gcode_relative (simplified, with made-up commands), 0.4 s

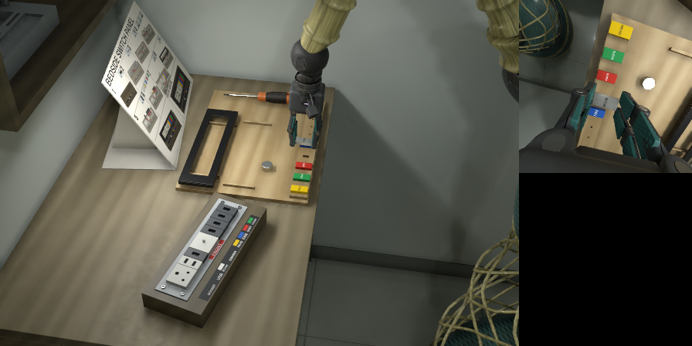R 476 -507 877, 0 0 -100, 85 -52 1, 41. Base. Camera 1052 649 1868, -28 -70 -65, -93 36 0

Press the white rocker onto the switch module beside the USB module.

G91 G1 X72.9 Y50.1 Z11.1 A0.3 B0.1 C-2.6 S1.3
